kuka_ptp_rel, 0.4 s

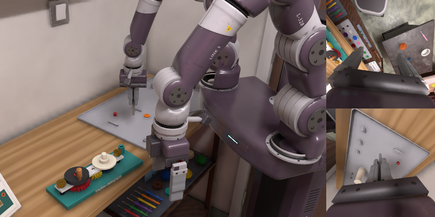R joints 37 7 47 106 -20 19 91, 287 -390 131, -4 -11 -99, 94 -33 0, 9. L joints -4 15 9 122 0 35 4, 378 168 233, 0 0 -100, 0 100 0, 94. Torso joints 731. Base. Camera 623 717 743, -33 -81 -48, -93 36 5

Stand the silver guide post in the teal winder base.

R: PTP_REL {A1 -20.20, A2 0.19, A3 1.41, A4 -3.33, A5 2.28, A6 3.67, A7 17.79}
R: GRIP(0.0)
